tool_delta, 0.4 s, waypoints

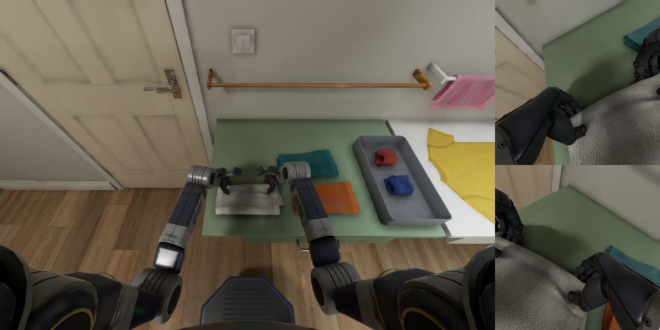R 85 732 401, -19 96 -20, -6 19 98, 24, tips 15 26 124, 21 65 126, 4 65 125, -13 65 122, -27 67 109. L -82 731 393, 22 96 -17, 6 -19 -98, 21, tips 15 -29 124, 21 -65 125, 4 -65 125, -13 -66 122, -27 -67 109. Base. Head 0 55. Camera 1559, 0 82 57, 100 0 0

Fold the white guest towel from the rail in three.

R500507499490500498510t501495500i500507500m500507500r500507500l500507500 L500493500510500502511t500507500i500494500m500493500r500494500l500493500 B501500500
